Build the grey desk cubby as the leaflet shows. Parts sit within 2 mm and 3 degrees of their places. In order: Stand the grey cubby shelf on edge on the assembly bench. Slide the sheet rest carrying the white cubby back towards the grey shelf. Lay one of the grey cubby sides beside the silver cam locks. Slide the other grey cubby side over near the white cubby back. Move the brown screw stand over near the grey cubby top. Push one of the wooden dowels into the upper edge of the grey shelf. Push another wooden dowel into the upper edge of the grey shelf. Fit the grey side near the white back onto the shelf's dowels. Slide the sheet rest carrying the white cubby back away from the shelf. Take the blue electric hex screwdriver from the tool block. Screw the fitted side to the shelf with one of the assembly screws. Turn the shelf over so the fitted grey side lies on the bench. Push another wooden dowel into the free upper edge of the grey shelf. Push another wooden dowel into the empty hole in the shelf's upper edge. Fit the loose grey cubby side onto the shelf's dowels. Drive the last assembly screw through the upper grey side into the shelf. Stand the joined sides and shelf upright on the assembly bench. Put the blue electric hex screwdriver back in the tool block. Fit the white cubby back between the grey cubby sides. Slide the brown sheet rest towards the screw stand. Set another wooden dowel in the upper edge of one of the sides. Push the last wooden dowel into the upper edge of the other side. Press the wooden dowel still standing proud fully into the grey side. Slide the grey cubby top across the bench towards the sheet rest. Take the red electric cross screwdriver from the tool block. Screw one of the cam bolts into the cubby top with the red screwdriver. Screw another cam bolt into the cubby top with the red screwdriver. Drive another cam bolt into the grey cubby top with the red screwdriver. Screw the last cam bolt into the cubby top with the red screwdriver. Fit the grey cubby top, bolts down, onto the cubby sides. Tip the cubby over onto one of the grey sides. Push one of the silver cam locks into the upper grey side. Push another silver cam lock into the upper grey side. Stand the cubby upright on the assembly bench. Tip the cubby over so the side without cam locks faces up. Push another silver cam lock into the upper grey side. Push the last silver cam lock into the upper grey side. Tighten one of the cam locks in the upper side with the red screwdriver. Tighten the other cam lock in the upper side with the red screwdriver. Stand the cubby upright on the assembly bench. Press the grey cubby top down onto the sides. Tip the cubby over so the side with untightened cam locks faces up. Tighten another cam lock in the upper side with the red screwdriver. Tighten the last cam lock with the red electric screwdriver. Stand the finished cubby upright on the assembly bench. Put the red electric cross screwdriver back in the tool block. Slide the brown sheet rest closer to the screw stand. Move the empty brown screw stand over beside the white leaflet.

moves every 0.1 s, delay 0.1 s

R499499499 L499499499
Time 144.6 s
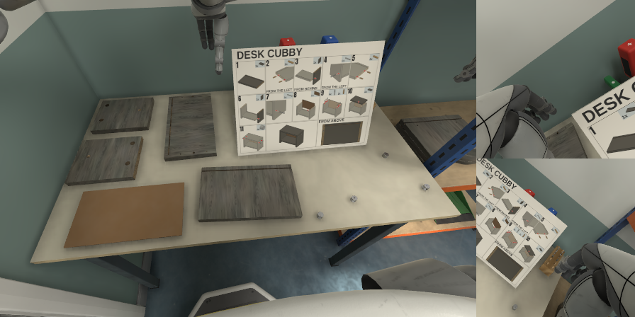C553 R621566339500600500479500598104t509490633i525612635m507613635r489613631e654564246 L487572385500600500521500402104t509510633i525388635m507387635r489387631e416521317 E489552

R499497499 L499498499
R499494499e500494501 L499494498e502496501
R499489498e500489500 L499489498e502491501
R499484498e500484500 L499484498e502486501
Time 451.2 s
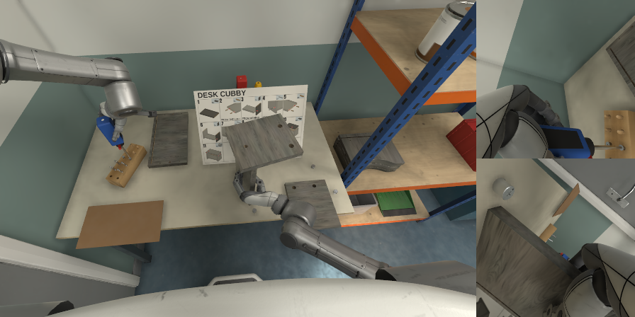C556 R506666344468499595406509468011t516534634i525561635m505561635r489560631e606635247 L392646374457587475551500414035t514478634i525428635m506426635r488427631e387542314 E495556

Rt506556465 L499503497t506440468
Rt506556465i493465479 Lt506440468
Rt506556465 Lt506440468
Rt506556465 L500503498t506440468
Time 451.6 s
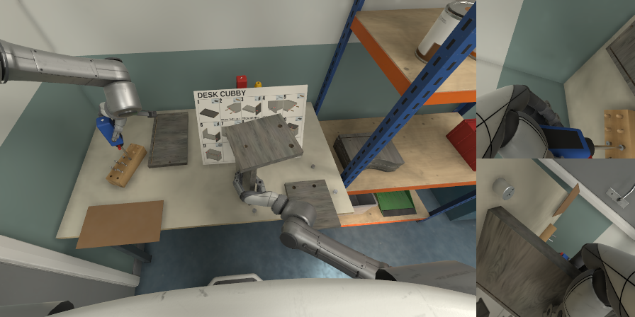C556 R506666345468499595406509468011t516533634i525561635m505561635r489560631e606635247 L392646373457586475551500414035t514478634i525428635m506426635r488427631e386542314 E495556

Rt506556464 Lt506440468
Rt506556464 L501503498t506440468
Rt506556464 Lt506440468
Rt506556464 L500503499t506440468
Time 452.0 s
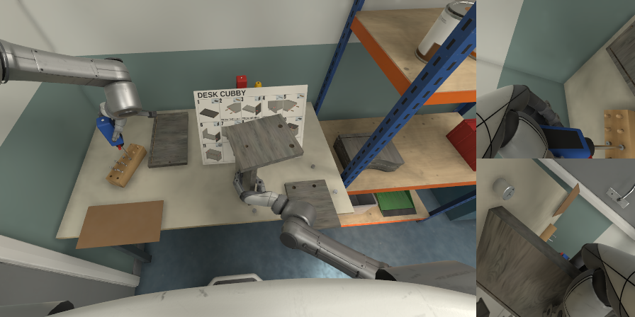C556 R506666345468499595406509468011t516534634i525561635m505561635r489559631e606635247 L392646373457586475551500414035t514478634i525428635m506426635r488427631e387542314 E495556

Rt506556464 Lt506440468
Rt506556464 L499503498t506440468
Rt506556464 Lt506440468
Rt506556464 Lt506440468
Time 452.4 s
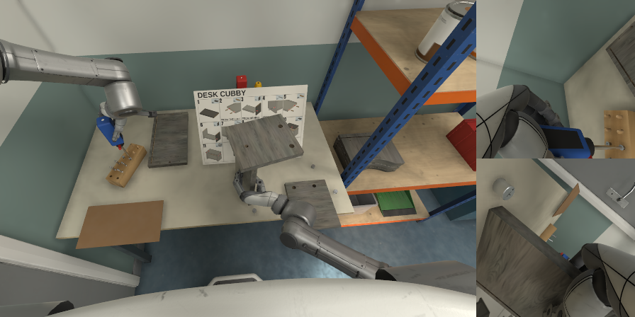C556 R506666344468499595406508468011t516534634i525561635m505561635r489559631e606635247 L392646374457586475551500414035t514478634i525428635m506426635r488427631e387542314 E495556

Rt506556464i493465478 Lt506440468
Rt506556464 Lt506440468
Rt506556464 Lt506440468
Rt506556464 Lt506440468
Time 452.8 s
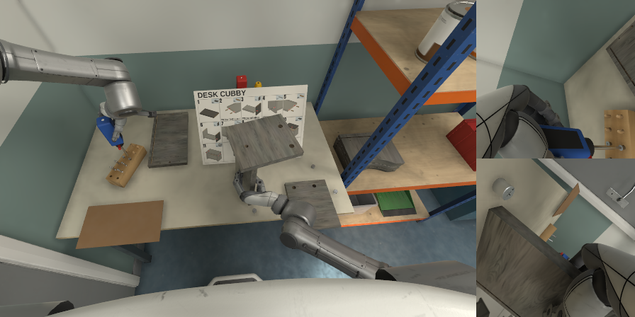C556 R506666344468499595406508468011t516534634i525561635m505561635r489559631e606635247 L392646374457586475551500414035t514478634i525428635m506426635r488427631e387542314 E495556

Rt506556465 Lt506440468
Rt505556465 Lt506440468
Rt506556465 L499501498t506440468
Rt506556464 L499499498t506440468
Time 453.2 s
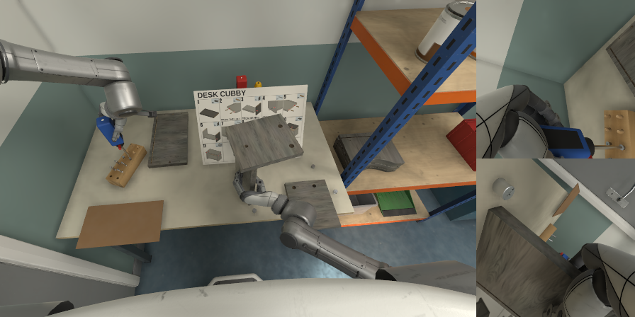C556 R506666344468499595406508468011t516533634i525561635m505561635r489559631e606635247 L392646374457587475551500414035t514478634i525428635m506426635r488427631e387542314 E495556

Rt505556464 L499498498t506440468
Rt505556465 L500497498500499500500t506440468
Rt505556465 L501495499t506440468
Rt505556465 L501493499t506440468
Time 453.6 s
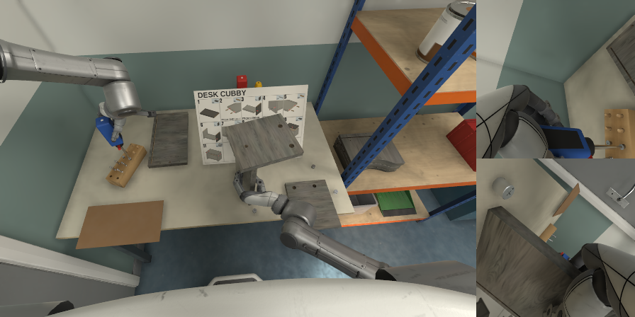C556 R506666344468499595406509468011t516533634i525561635m505561635r489559631e606635246 L392646373457587474551500414035t514478634i526428635m506426635r489427631e387542313 E495556

Rt505556464 L501491499t506440468
Rt505556464 L500490499t506440468
Rt505556464 L500489499t506440468
Rt505556465 L501489499t506440468
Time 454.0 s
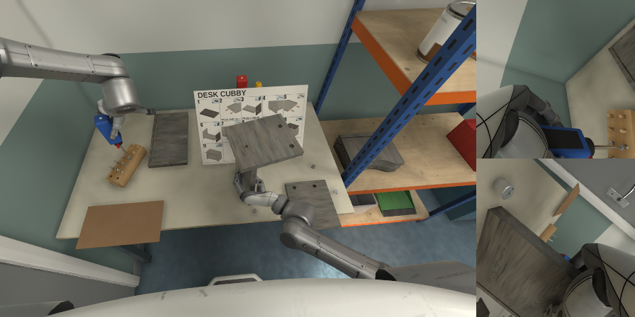C556 R506666344468499595406509468011t516534634i525561635m505561635r489559631e606635246 L392643373457587474551500414035t514478634i526428635m506426635r489427631e386540313 E495556

Rt505556465 L501488499t506440468
Rt505556464 L501487499t506440468
Rt505556464 L501486498t506440468
Rt505556464 L501485498t506440468
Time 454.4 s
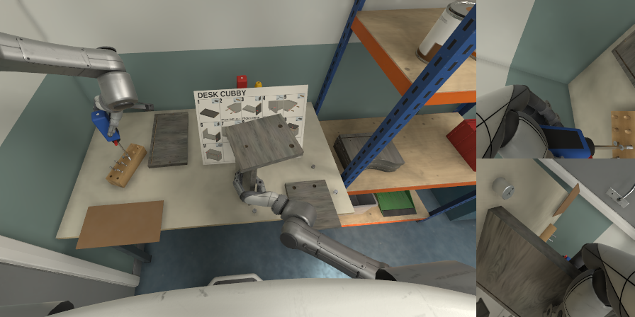C556 R506666344468499595406509468011t516534634i525561635m505561635r489559631e606635246 L392639373457587474551500414035t514478634i526428635m506426635r489427631e385537312 E495556

Rt505556465 L500485499t506440468
Rt505556465 L500486499t506440468
Rt505556464 L501488499t506440468
Rt505556464 L501488499t505440468
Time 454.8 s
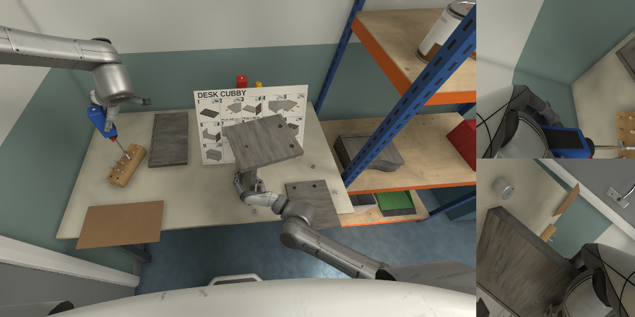C556 R506666344468499595406509468011t516533634i525561635m505561635r489559631e606635246 L392633373457587474551500414035t514478634i526428635m506426635r489427631e384534310 E495556

Rt505556464 L501490499t505440468
Rt505556465 L501492499t505440468
Rt505556465 Lt505440468
Rt505556464 L500497499t505440468m500523490
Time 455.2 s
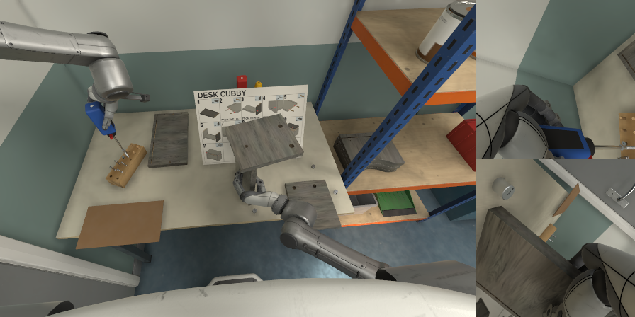C556 R506666344468499595406509468011t516533634i525561635m505561635r489559631e606635246 L392630373457587474551500414035t514478634i526428635m506426635r489427631e384532310 E495556

Rt505556464 Lt505440468
Rt505556464 Lt505440468
Rt505556465 L501497498t505440468m498522491
Rt505556465 L501487498t505440468
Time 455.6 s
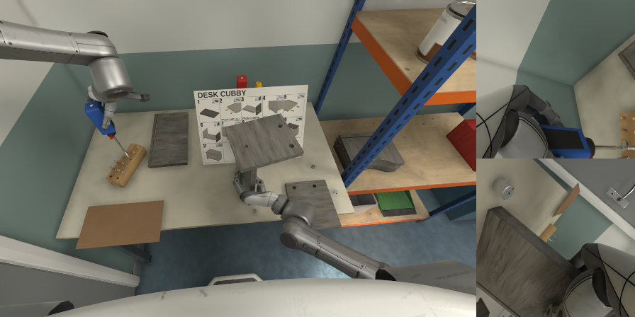C556 R506666344468499595406509468011t516534634i525561635m505561635r489559631e606635246 L392630373457587474551500414035t514478634i526428635m508426635r489427631e384532310 E495556

Rt505556464 L501476499t505440468
Rt505556464 L505469498500502500500t505440468i495533485m499523490
Rt505556464 L510469496500504500500t505440468
Rt505556464 L524471492500508500500t506440468
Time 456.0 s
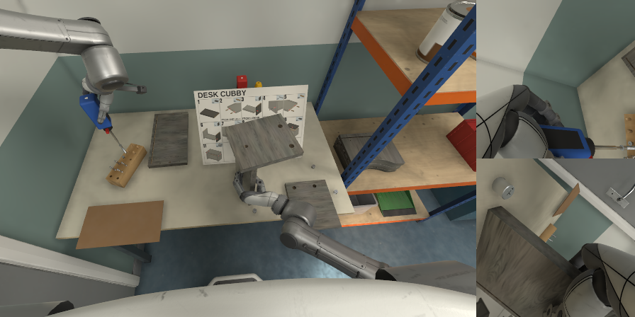C556 R506666344468499595406509468011t516534634i525561635m505561635r489559631e606635246 L393622372457587475550500413035t514478634i526428635m508426635r489427631e383527308 E495556

Rt505556464 L538474487500513500500t506440468
Rt505556465 L548475484500516499500t506440468
Rt505556464 L551476483500517499500t506440468e511480501
Rt505556464 L550476484500517499500t506440468
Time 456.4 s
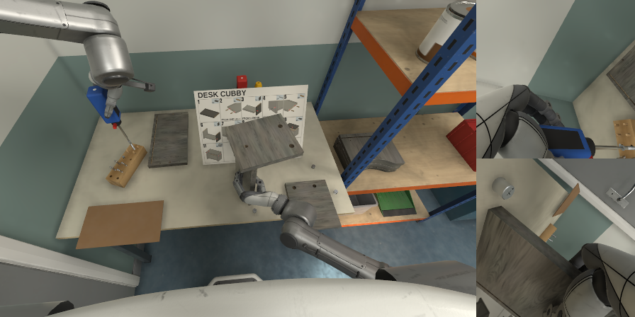C556 R506666344468499595406509468011t516533634i525561635m505560635r489559631e606635246 L408611368454587484533500406035t514478634i527429635m508426635r489427631e383519306 E495556

Rt505556464 L550476484500517500500t506440468
Rt505556464 L550474484500516500500t506440468
Rt505556464 L550474483500514500500t506440468
Rt505556464 L548472484500511500500t506440467m498522490
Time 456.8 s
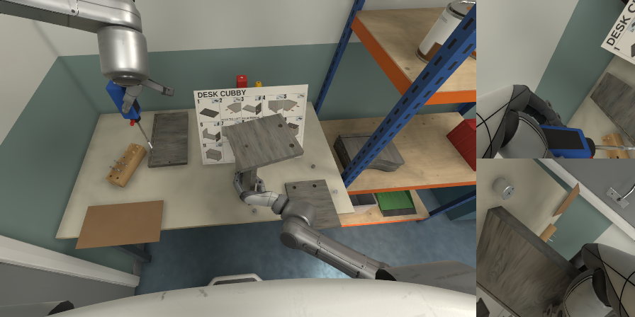C556 R506666344468499595406509468011t516534634i525561635m505561635r489559631e606635246 L429601363451587496510501400035t514478634i527429635m508426635r489427631e388511307 E495556

Rt505556464 L548471484500509500500t506440467
Rt505556464 L547470485500507500500t506440467
Rt505556464 L547469485499506501500t506440467
Rt505556464 L547469486499505501500t506440467
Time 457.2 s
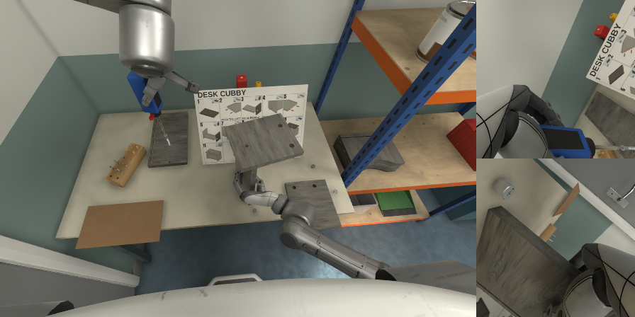C556 R506666344468499595406509468011t516534634i525561635m505561635r489559631e606635246 L448590357451587503497502400035t514478634i527429635m508426635r489427631e397504309 E495556

Rt505556464 L547469486500505501500t506440467
Rt505556464 L546469485500505501500t506440467e536480504
Rt505556465 L546469485500505501500t507440467
Rt504556465 L546469485500505501500t507440467
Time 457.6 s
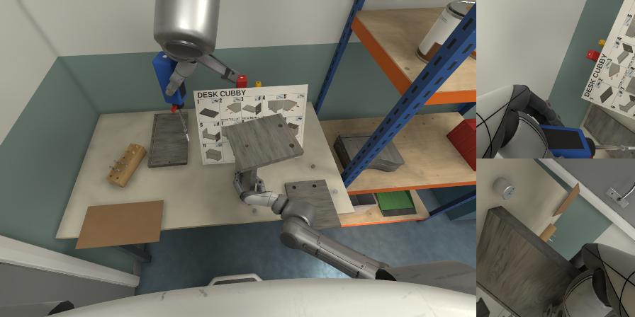C556 R506666344468499595406508468011t516534634i525561635m505561635r489559631e606635246 L467578352449586506490501401035t514478634i527429635m508426635r489427631e411496312 E495556

Rt505556464 L546471485500506501500t507440467
Rt505556464 L548474486500507500500t507440467
Rt505556464 L550479487500508499500t507440467
Rt504556465 L551485488500510499500t507440468
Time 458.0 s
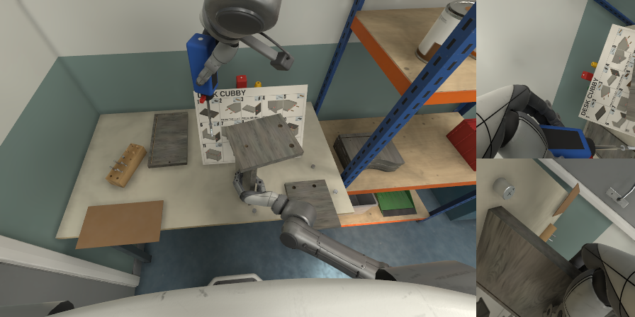C556 R506666344468499595406508468011t516534634i525561635m505561635r489559631e605635246 L487567347449585511481501402035t514478634i527429635m508426635r489427631e426489312 E495556

Rt504556465 L552490488500512498500t507440468
Rt504556464 L549494490500512498500t507440467
Rt504556464 L542499491500511498500t507440467
Rt504556465i493464478 L531507493500509498500t507440467
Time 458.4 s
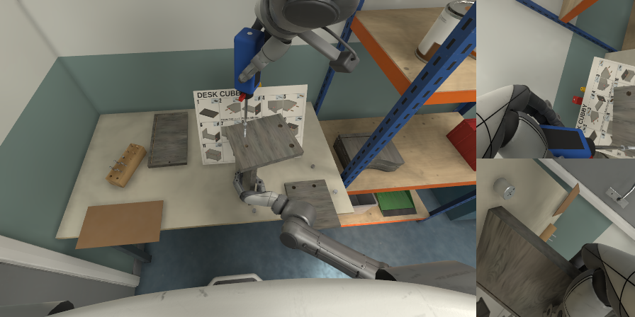C556 R505666344468499595406508468011t516534634i525561635m505561635r489559631e605635246 L508564344453586518466501406035t514478634i527429635m508426635r489427631e441488313 E495556

Rt504556465 L521514495500506498500t507440467
Rt504556465 L510518497500503498500t507440467
Rt504556465 L503517499t507440467
Rt504556465 L499511499t507440467
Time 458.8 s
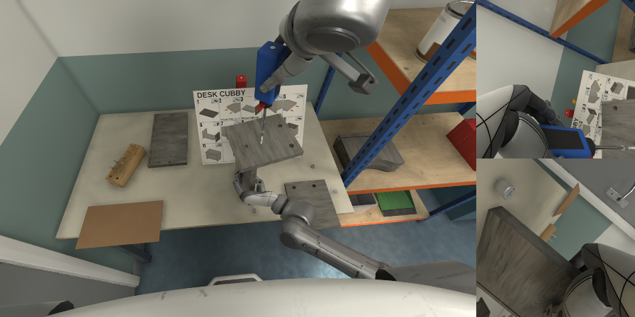C556 R505666344468499595406508468011t516533634i525561635m505560635r489559631e605635246 L517570343456587521459502409035t514478634i527429635m508426635r489427631e448491315 E495556

Rt504556465 L499504498t508440467
Rt504556465 Lt508440467
Rt504556465 Lt508440467r501510497
Rt504556465 Lt508440467
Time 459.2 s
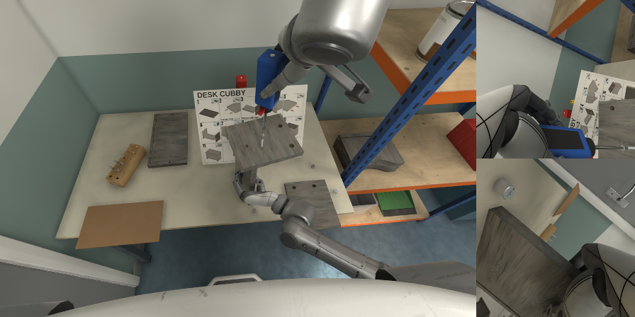C556 R505666344468499595406508468011t516534634i525561635m505560635r489559631e605635246 L517572342456587522459502409035t514478634i527429635m508426635r489427631e449493316 E495556

Rt504556465 Lt508439467m497523490
Rt504556465 L497498499t508439467
Rt504556465 L496498499t508439467m498523490
Rt504556465 Lt508439468i495533485
Rt504556465 Lt508439468
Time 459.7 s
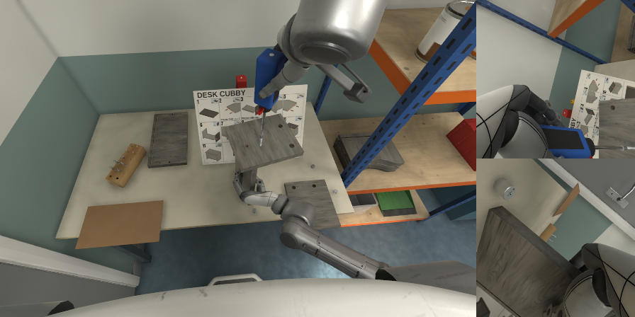C556 R505666344468499595406508468011t516534634i525561635m505560635r489559631e605635246 L516572343456587522459502409035t514478634i527429635m507426635r490427631e448492316 E495556

Rt504556465 Lt508439467
Rt504556465 Lt508440468
Rt504556465 L494498500t508440468i498533486
Rt504556465 L482499504t508440468
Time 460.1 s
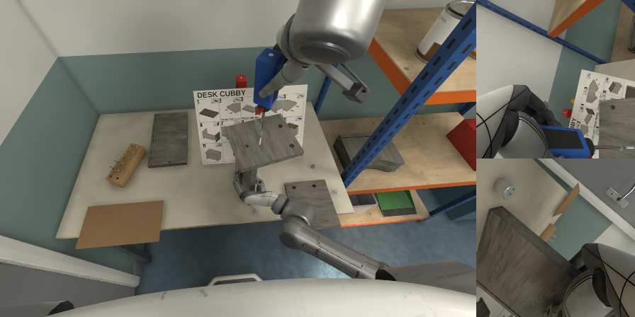C556 R505666344468499595406508468011t516534634i525561635m505560635r489559631e605635246 L516572343456587522459502409035t514478634i523428635m507426635r489427631e448492316 E495556

Rt504556465 L474501507499500500500t508440468
Rt504556465 L477504506t508440467i496533485
Rt504556465 L486506503t508439468
Rt504556465 L495505500t508440467r500510497
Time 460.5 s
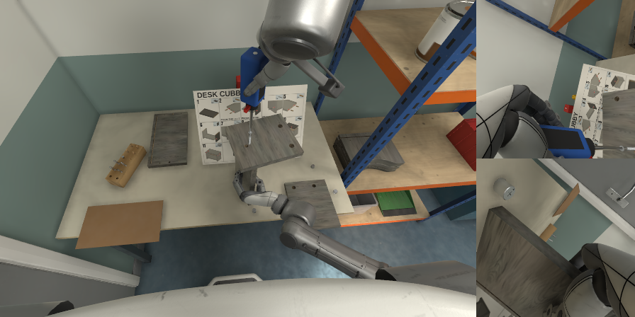C556 R505666344468499595406509468011t516533634i525561635m505560635r489559631e605635246 L509573345456588521459501409035t514478634i525428635m507426635r490427631e441493316 E495556

Rt504556465 Lt508440468
Rt504556465 L500499498t508440468
Rt504556465 L499499498t508440468
Rt504556465 L498501498t508440468
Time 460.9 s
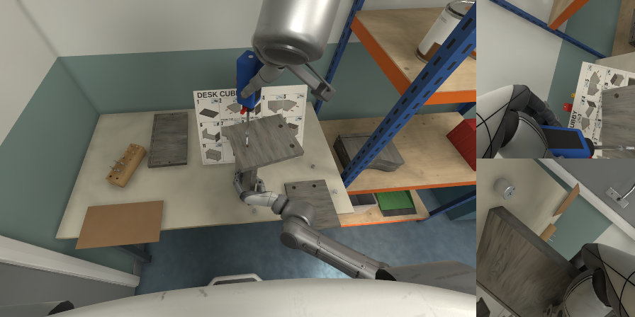C556 R505666344468499595406508468011t516534634i525561635m505560635r489559631e605635246 L507575346456587521459501409035t514478634i523428635m507426635r489427631e440494317 E495556

Rt504556465 L498503499t508440468i498533486
Rt504556465 L499504499t508440468
Rt504556465 L500503498t508440468
Rt504556465 L499503498t508440468
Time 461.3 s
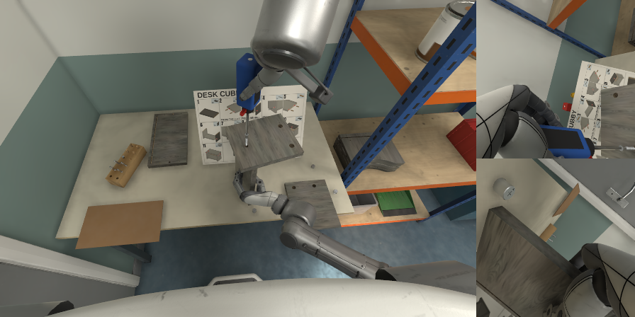C556 R506666344468499595406508468011t516533634i525561635m505560635r489559631e605635246 L507577346456587521459501409035t514478634i525428635m507426635r489427631e440495317 E495556

Rt503556465 L499504498t508440467
Rt503556464 L499504498t508440467
Rt503556464 L499503498t508440467
Rt503556465 Lt508440467
